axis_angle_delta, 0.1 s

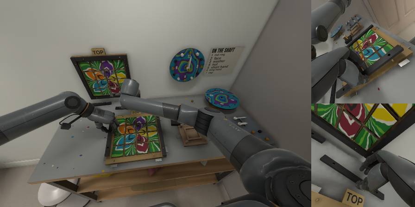R 677 5 44, 0 0 -100, 99 -17 0, 29, tips 17 24 124, 26 70 125, 6 70 125, -13 41 67. L 493 135 57, 1 0 -100, 8 100 0, 14, tips 16 -31 124, 25 -62 124, 6 -61 125, -14 -42 56. Base. Camera 131 -17 547, 71 -15 -69, -21 -98 0

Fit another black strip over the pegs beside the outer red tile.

right position: 0.0 0.0 -1.5; rotation: -0.18 -0.65 0.73 0.6; gripper: 3.0; thumb: 0.0 0.0 0.0; index: 0.0 0.0 0.0; middle: 0.0 0.0 0.0; ring: 0.0 0.0 0.0
left position: 0.0 -0.1 -0.6; rotation: -0.06 -0.23 -0.97 2.0; gripper: 0.0; thumb: 0.1 -1.2 -0.3; index: 0.0 0.4 -0.1; middle: 0.0 0.6 -0.3; ring: 0.0 0.0 0.0
base: 0.0 0.0 0.0
